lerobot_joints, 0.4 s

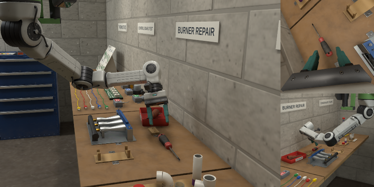R joints -50 52 73 81 -78 -86 -89, 839 -54 92, 0 -50 -86, -91 36 -21, 57. Torso joints 475. Base. Camera 476 -1125 481, 25 94 -23, 97 -25 1
{"j1.pos": -50.3, "j2.pos": 52.4, "j3.pos": 73.5, "j4.pos": 81.1, "j5.pos": -77.7, "j6.pos": -85.5, "j7.pos": -88.8, "grip.pos": 60, "t1.pos": 475.4, "forward.pos": 0.0, "left.pos": 0.0, "turn_left.pos": 0.0}

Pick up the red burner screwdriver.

{"j1.pos": -47.9, "j2.pos": 50.8, "j3.pos": 69.8, "j4.pos": 75.7, "j5.pos": -80.0, "j6.pos": -84.4, "j7.pos": -108.0, "grip.pos": 60, "t1.pos": 474.9, "forward.pos": -0.1, "left.pos": 0.0, "turn_left.pos": 0.0}
